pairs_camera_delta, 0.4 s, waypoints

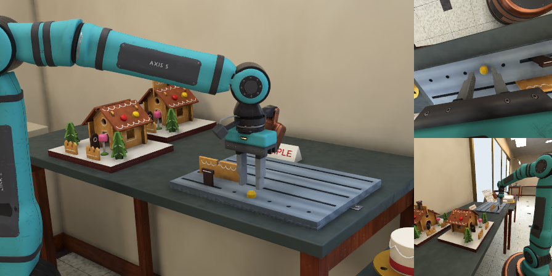R 100 98 1218, 4 96 26, -75 -15 64, 36. Camera 474, -4 -96 -27

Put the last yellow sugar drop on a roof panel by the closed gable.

position x=-1 y=+0 z=+2
